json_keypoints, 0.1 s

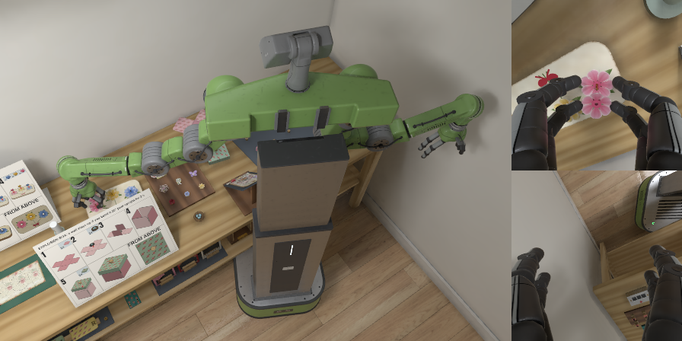R 78 -608 254, 0 -1 -100, 0 100 -1, 126, tips 18 -74 147, 18 74 147, -18 74 147, -18 -74 147. L 107 764 74, 0 0 -100, 16 99 0, 37, tips 18 26 146, 18 -27 146, -18 -27 147, -18 27 147. Base. Camera -792 218 1602, 54 -7 -84, -12 -99 0
{"right": {"points": [78.1, -606.9, 373.6, 78.4, -680.7, 254.0, 78.3, -534.6, 253.1], "thumb": [18.4, -73.8, 146.7], "index": [18.4, 73.7, 146.7], "middle": [-18.4, 73.7, 146.7], "ring": [-18.4, -73.7, 146.7]}, "left": {"points": [106.5, 764.8, 193.7, 111.4, 792.8, 73.7, 102.5, 736.1, 73.8], "thumb": [18.5, 26.3, 146.5], "index": [18.4, -27.0, 146.4], "middle": [-18.4, -26.5, 146.6], "ring": [-18.4, 26.5, 146.6]}, "base": [0.0, 0.0, 0.000]}

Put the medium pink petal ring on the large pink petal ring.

{"right": {"points": [78.2, -607.0, 373.5, 78.4, -680.8, 254.0, 78.4, -534.7, 253.1], "middle": [-18.4, 73.6, 146.7]}, "left": {"points": [100.4, 766.2, 190.0, 105.3, 794.1, 69.9, 96.4, 737.6, 70.1], "thumb": [18.5, 26.9, 146.5], "index": [18.4, -26.9, 146.4], "middle": [-18.4, -24.5, 146.6], "ring": [-18.4, 24.1, 145.7]}, "base": [-0.2, 0.0, 0.000]}
